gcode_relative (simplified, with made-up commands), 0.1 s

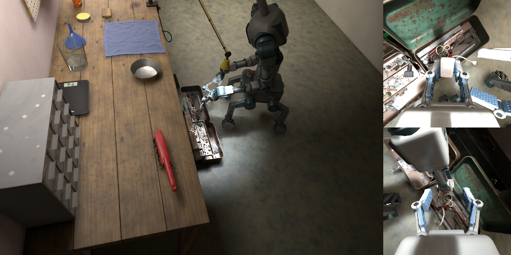R 418 110 324, 48 63 -62, 88 -30 37, 68. L 448 151 286, 47 -35 -81, -38 -91 17, 29. Base. Camera 541 1596 1837, 0 -60 -80, -100 -7 6

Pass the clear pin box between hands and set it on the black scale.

T1 G91 G1 X4.8 Y8.6 Z-7.5
T2 G91 G1 X0.0 Y0.0 Z0.0 A0.0 B0.0 C0.0 S25.5
